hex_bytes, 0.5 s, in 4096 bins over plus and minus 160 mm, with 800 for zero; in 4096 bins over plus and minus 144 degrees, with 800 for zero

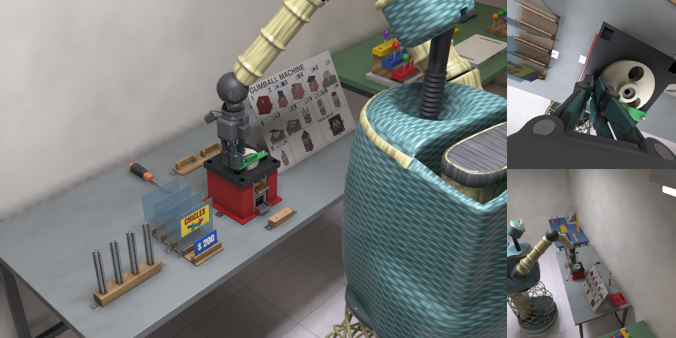R -61 1008 1565, -2 100 1, 61 0 79, 8. Base. Camera 1191, 0 55 83, 100 0 0

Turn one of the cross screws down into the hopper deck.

7EC8658007F08009EFFFF800800800
